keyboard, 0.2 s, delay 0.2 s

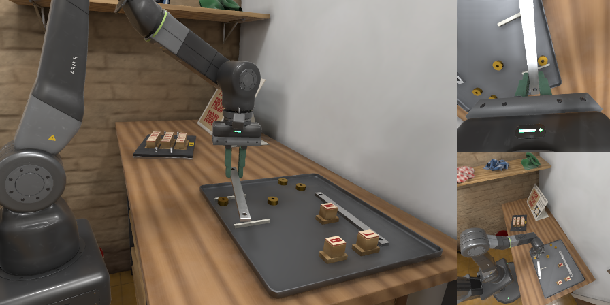R 27 282 727, 0 100 -1, -100 0 -9, 19. Base. Camera 365, 1 31 95, 100 -5 0

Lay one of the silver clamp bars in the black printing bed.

> a19 w46 x19
